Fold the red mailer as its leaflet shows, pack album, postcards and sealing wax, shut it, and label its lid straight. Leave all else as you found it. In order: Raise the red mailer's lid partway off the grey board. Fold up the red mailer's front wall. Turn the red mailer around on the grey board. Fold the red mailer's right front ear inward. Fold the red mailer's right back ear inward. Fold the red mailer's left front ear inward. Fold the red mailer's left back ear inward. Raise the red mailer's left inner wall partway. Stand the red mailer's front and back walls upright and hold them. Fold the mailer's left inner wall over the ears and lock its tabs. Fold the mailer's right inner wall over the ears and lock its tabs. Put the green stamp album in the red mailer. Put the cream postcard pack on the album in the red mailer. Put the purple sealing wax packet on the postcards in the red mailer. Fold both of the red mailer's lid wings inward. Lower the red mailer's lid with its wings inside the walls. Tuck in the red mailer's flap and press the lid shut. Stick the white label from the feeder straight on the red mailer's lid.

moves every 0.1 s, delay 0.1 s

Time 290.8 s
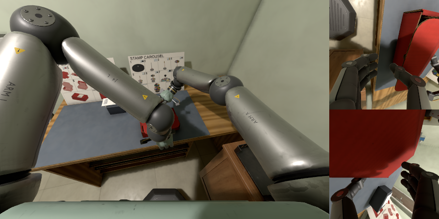C549 R483628362437559450478424439081t500449645i523548647m500547647r477548647e548558319 L498631315508593536475467591026t500522644i523477646m500478646r477477647e440518313 E500548

Rt500502500 L498506508505500502500t500506502
Rt500503501 L498505508505500502500
L499503505t500508502
Rt500504501 L499501503501500500500t500508502
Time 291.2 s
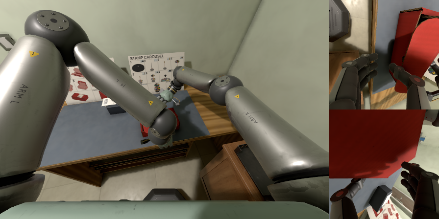C549 R483628362437559450478424438082t500448644i523548647m500547647r477548647e548558319 L497633318506590542477460589025t500521644i523477646m500478646r477477647e444520314 E500548

Lt500509502
Rt500505500
Rt500505500 Lt500509501
Rt500505500
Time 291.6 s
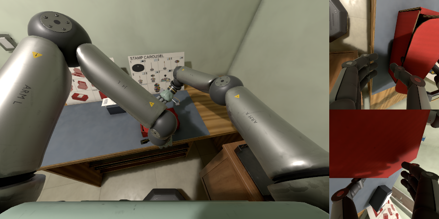C549 R483628362437559450478425438081t500449645i523548647m500547647r477548647e548558319 L497633319506590543477459588028t500523645i523477646m500478646r477477647e444520314 E500548

Rt500505500 Lt500508501
hold
Rt500505500
hold
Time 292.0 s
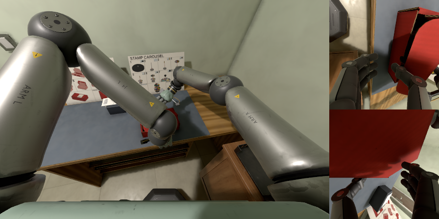C549 R483628362437559450478424438080t500449645i523548647m500547647r477548647e548558319 L497633319506590543477459588030t500526645i523477646m500478646r477477647e444520314 E500548

Rt500505500 Lt500505501
L499500503501499500500
L498501507504499501500t500504501
L497503511506500501500
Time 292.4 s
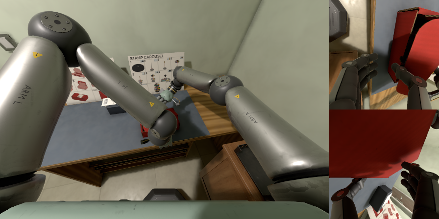C549 R483629362437559450478424438080t500450645i523548647m500547647r477548647e548558319 L497633319506590543476459588031t500526645i523477646m500478646r477477647e445520314 E500548

L497503512506500502500t500503501
R500499496 L496502512506500502500
Rt500506501 L497501512507500502500
L496501513507499502500
